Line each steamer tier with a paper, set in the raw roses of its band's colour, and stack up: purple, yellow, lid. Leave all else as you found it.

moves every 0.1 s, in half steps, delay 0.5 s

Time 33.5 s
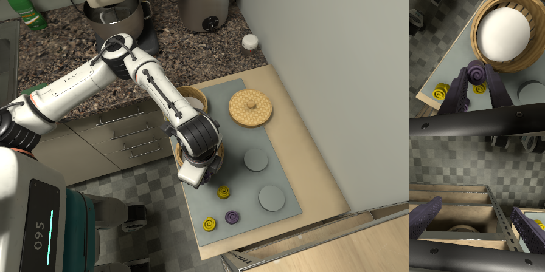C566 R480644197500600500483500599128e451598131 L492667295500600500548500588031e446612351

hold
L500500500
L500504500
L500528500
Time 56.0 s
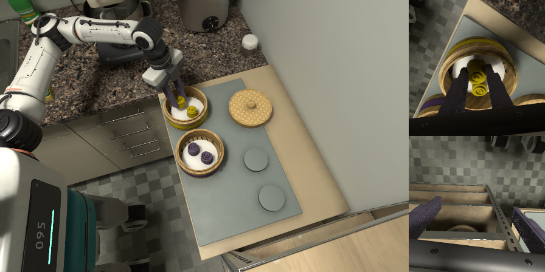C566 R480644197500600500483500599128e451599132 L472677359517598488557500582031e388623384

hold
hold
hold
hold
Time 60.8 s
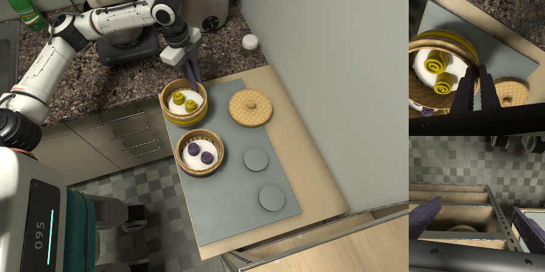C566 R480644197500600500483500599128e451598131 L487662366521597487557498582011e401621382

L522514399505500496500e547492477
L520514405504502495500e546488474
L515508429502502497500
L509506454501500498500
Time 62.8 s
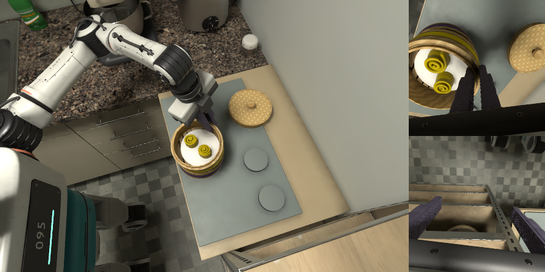C566 R480644197500600500483500599128e451598132 L498659326527596496558487581011e424616373

hold
hold
hold
hold
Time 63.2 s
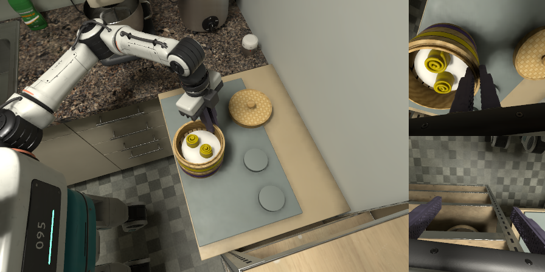C566 R480644197500600500483500599128e451598132 L499664327519597486558500581011e424619373

hold
L500486500
L502470501
L506454505
L513448512500500500522
L529466529
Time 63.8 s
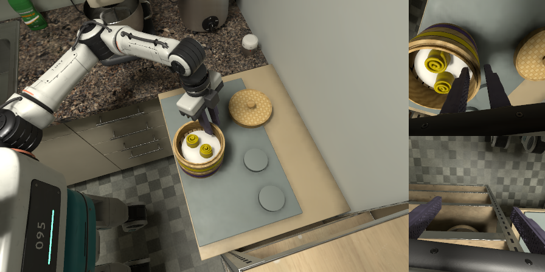C566 R480644197500600500483500599128e451598132 L499664327519597486558500581028e424619373

L545496543e514488488
L557522557
L565536563
L567542564
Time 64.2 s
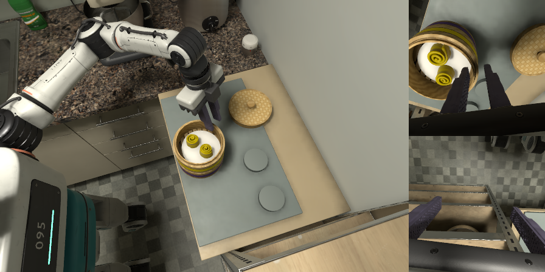C566 R480644197500600500483500599128e451598132 L500657328519597486558500581028e425617372

L567544564
L565542563
L560538557
L545528543
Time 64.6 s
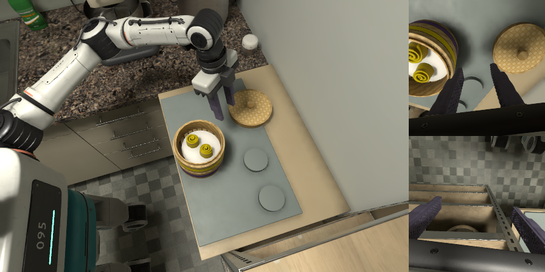C566 R480644197500600500483500599128e451599132 L510657339519597486558500581050e429615369

L529518529
L515508513
hold
hold
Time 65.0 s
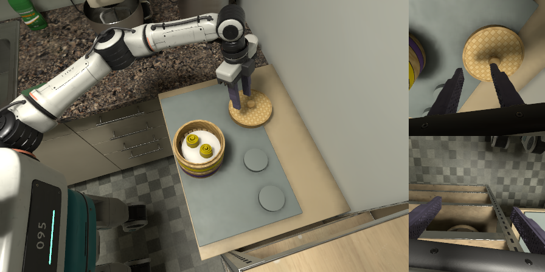C566 R480644197500600500483500599128e451599132 L526667354519597485558501581050e440618359

hold
L507524498498498499500
L512544497
L512546497
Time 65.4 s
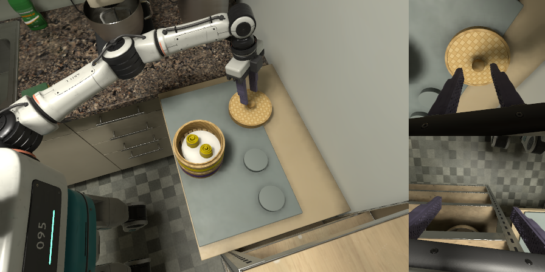C566 R480644197500600500483500599128e451599132 L530669358519597486558500581050e444617355

L509536494e506508495
L506524495
L502516497
L501510498
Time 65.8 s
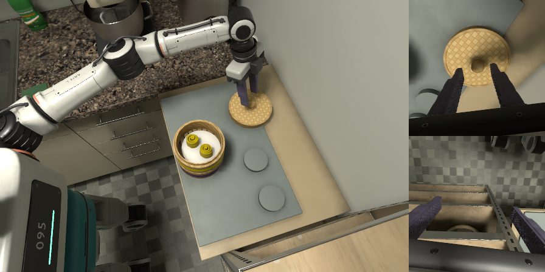C566 R480644197500600500483500599128e451599132 L531672357520597486558500582050e444619355

hold
L500498500500500500460
L500498500500500500460
L500500500500500500460
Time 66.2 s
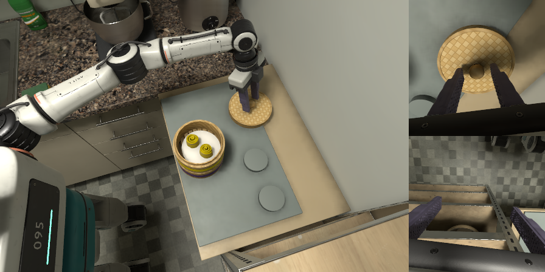C566 R480644197500600500483500599128e451598131 L532679356520597486557500582050e445621353

hold
L500500500500500500467
hold
hold
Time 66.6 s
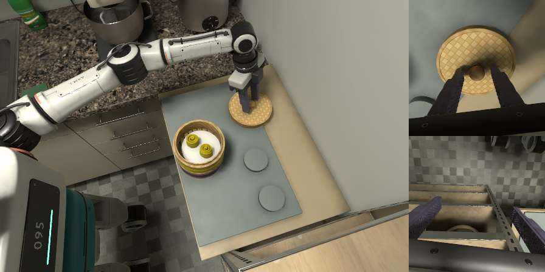C566 R480644197500600500483500599128e451598131 L533680356520597486557500582050e445622353

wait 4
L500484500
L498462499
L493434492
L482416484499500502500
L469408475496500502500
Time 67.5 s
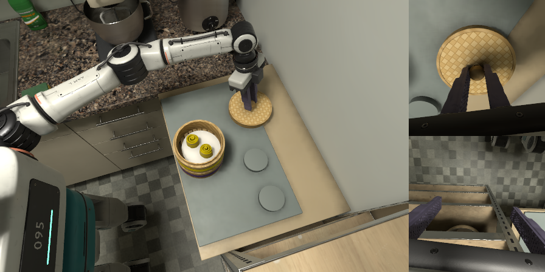C566 R480644197500600500483500599128e451598131 L533680356520597486557500582026e445622353

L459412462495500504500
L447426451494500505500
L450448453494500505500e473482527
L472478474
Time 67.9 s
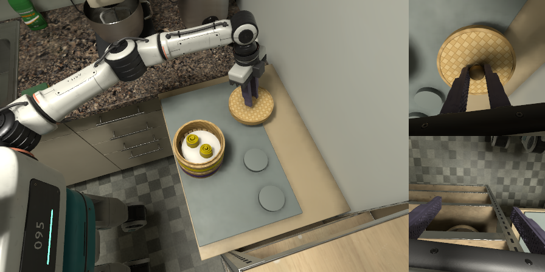C566 R480644197500600500483500599128e451598131 L532670355520597486557500582028e445618354

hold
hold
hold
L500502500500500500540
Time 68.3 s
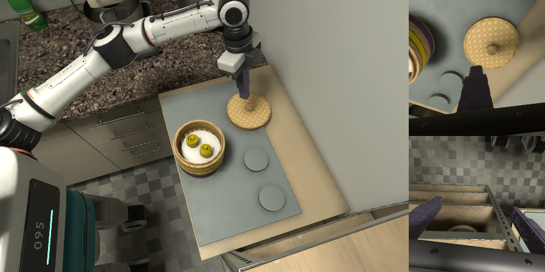C566 R480644197500600500483500599128e451598131 L522652346518597482557504582000e440612359

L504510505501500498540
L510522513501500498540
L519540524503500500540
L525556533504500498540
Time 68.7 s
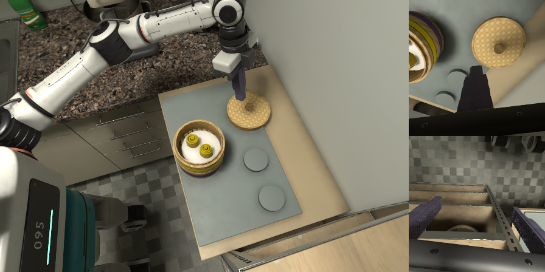C566 R480644197500600500483500599128e451598131 L520650344517597481557506582000e438611361

L528562536505500496536
L527560535505500496500
L521544525504500498500
L513528517504500498500
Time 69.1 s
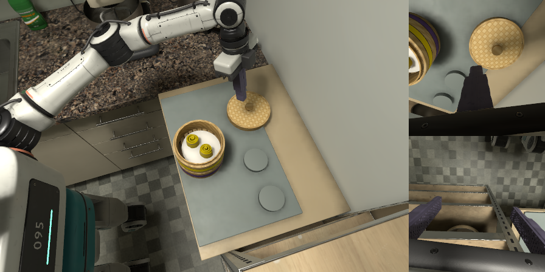C566 R480644197500600500483500599128e451598131 L521654346518597482557505582003e438612361

L506512509
hold
L500500500
hold
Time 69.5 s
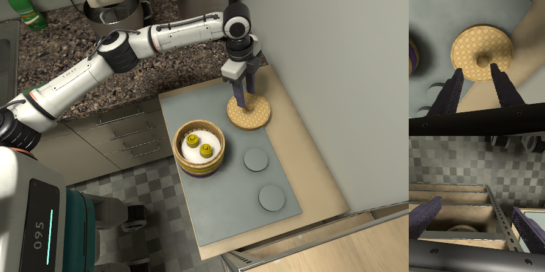C566 R480644197500600500483500599128e451598131 L527667354519597485558502582050e441617359

L501504498
L507520498
L511538496
L512542494
L509536494
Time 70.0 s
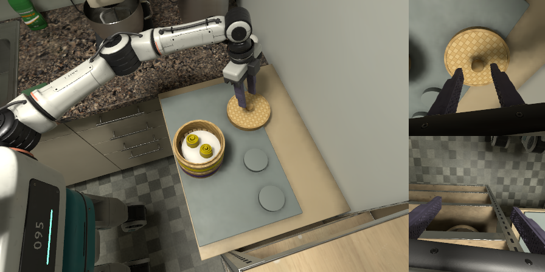C566 R480644197500600500483500599128e451598131 L528669355520597486558500582050e441618358

L505524496
L501516498
L501508498
hold
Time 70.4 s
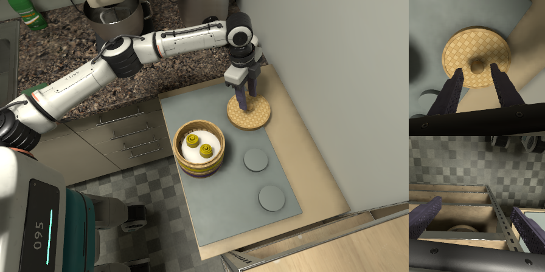C566 R480644197500600500483500599128e451598131 L529674355520597486558500582050e442620357

hold
L500500500500500500460
L500500500500500500460
L500500500500500500460
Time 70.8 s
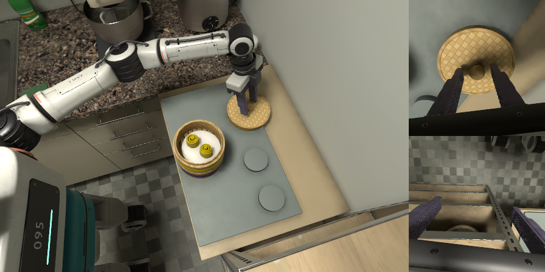C566 R480644197500600500483500599128e451598131 L531680354520597486558500582050e443623356

L500500500500500500460
L500500500499500502473
hold
L500500500
hold
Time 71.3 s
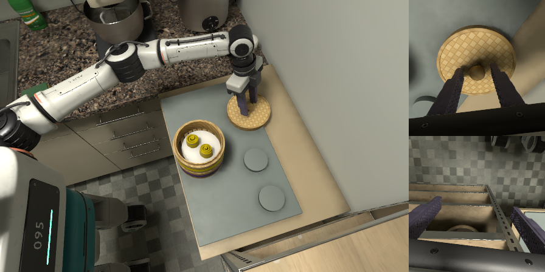C566 R480644197500600500483500599128e451598131 L531680354520597486558500582049e443623356

hold
hold
hold
L500484500
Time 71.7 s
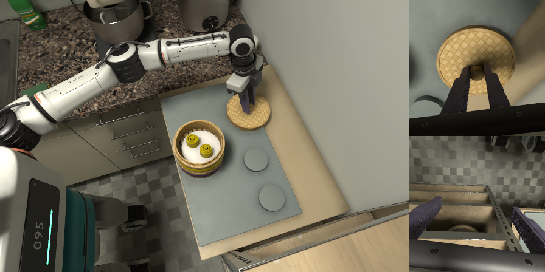C566 R480644197500600500483500599128e451598131 L531680354519597486558500582026e444623356

L498464499
L493436492e495464504
L483416485497500500500
L470408473496500502500
L460412463495500504500
L448420452494502505500
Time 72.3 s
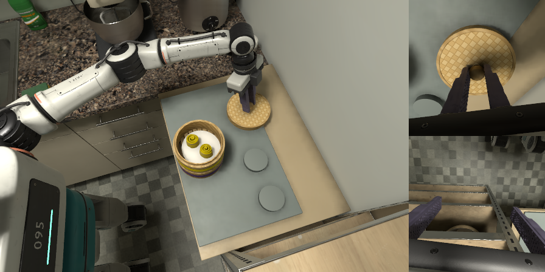C566 R480644197500600500483500599128e451598131 L531678354519597486558500582026e444623356

L439432445494502505500
L432446437494500505500
L425458433492500507500e467490528
L423466429492500507500
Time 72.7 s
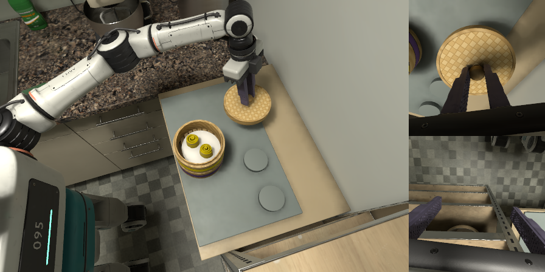C566 R480644197500600500483500599128e451598131 L526660349519597484557502582026e442615358

L422474427494500505500
L425488430492500504500
L430502436492502504500
L447510451494502505500
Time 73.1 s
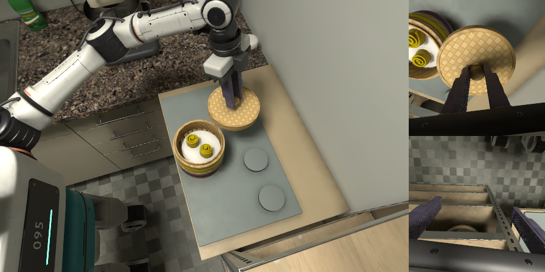C566 R480644197500600500483500599128e451598131 L513646336516597480558507582026e436611363

L467512468
L485508484498500503500
L495502494
hold
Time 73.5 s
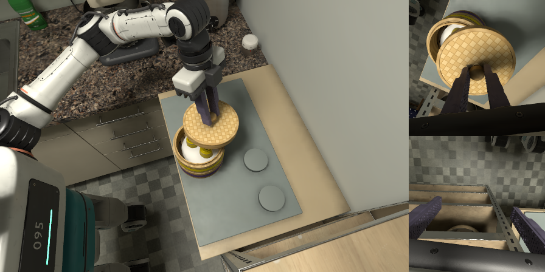C566 R480644197500600500483500599128e451598131 L496641321514596476557512581026e429611368

hold
L502518501
L502532501501500498500e488508509
L502530501
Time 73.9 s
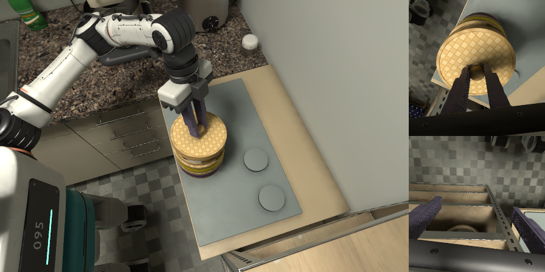C566 R480644197500600500483500599128e451598131 L490643315511596474557515581026e427613370

L500516500
L495510494
L491506488503500500500
L493506490509500494500
L495510494513500490500
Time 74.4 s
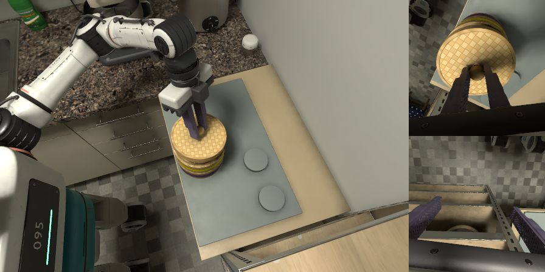C566 R480644197500600500483500599128e451598131 L490647315512596475557514581026e426614371

L496512495513500490500
L498512496512500491520
hold
hold
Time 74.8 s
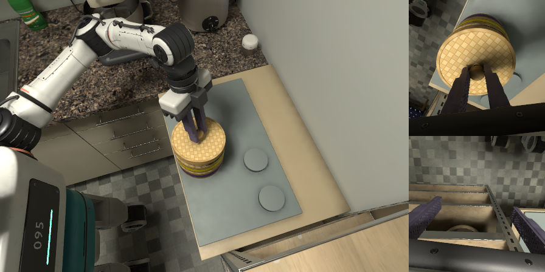C566 R480644197500600500483500599128e451598131 L489650314512596476557513581026e425614372

L500502500500500500500
hold
hold
L500500500
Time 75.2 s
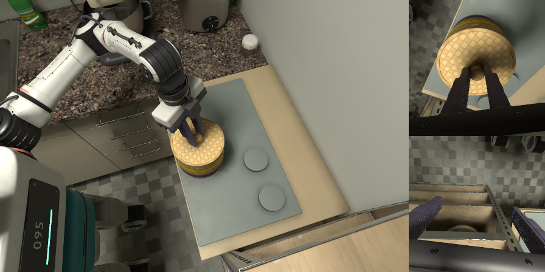C566 R480644197500600500483500599128e451598131 L488652313520597486558500582026e425614372

hold
hold
L499484502
L498464506
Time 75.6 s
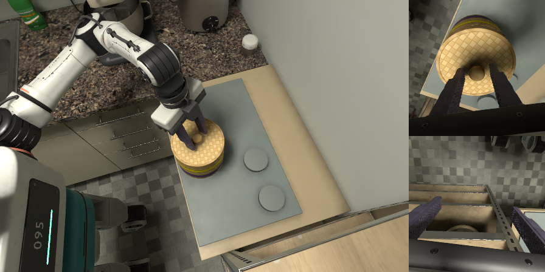C566 R480644197500600500483500599128e451598131 L488652313521597487558499582046e425614372

L499446524
L499440549
L496450576
L494464592
L495478578
L496486549502500501500
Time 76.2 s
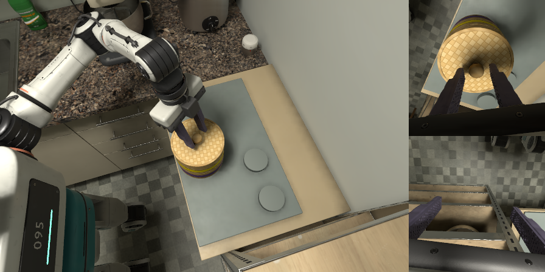C566 R480644197500600500483500599128e451598131 L488649313521597486558499582046e425613371

L499494522
L501498506
hold
hold
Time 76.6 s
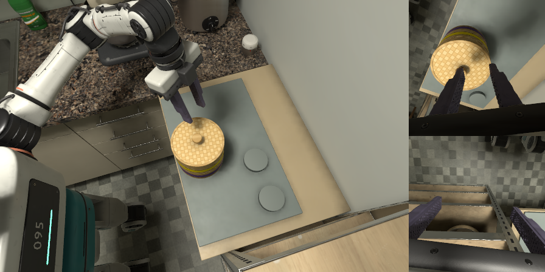C566 R480644197500600500483500599128e451598131 L487638329520597486558500582046e420610374

hold
hold
L500500500
hold
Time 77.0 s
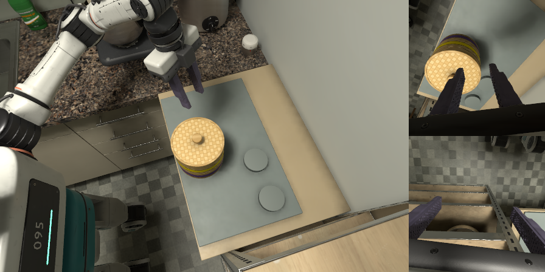C566 R480644197500600500483500599128e451598131 L487636335520597486558500582046e418610375

hold
hold
hold
hold
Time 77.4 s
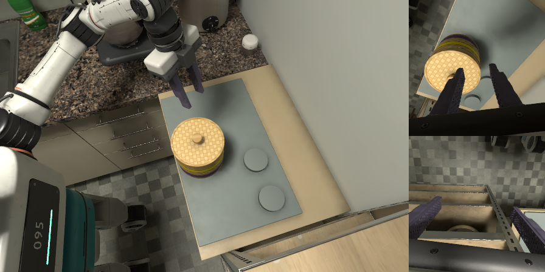C566 R480644197500600500483500599128e451598131 L487636335520597487558499582046e418610375

hold
hold
hold
hold
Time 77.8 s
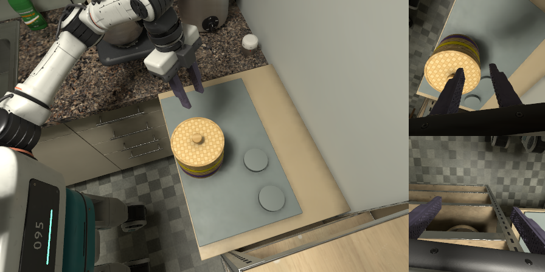C566 R480644197500600500483500599128e451598131 L487636335520597487558499582046e418610375

done
